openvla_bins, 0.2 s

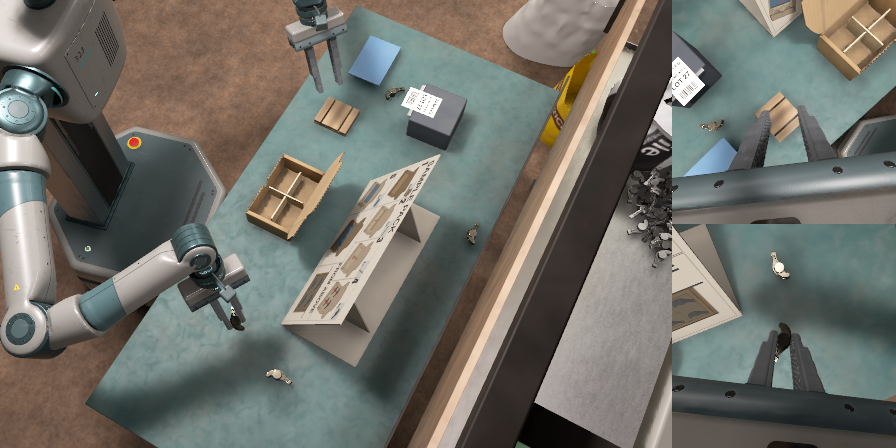R -216 201 1491, 17 61 77, -86 47 -19, 19. L -17 -337 1678, 19 72 67, -89 41 -19, 40. Base. Camera 1539, 1 -41 -91

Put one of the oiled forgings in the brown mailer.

136 93 135 121 106 80 21 128 128 128 128 128 128 79 128 128 128
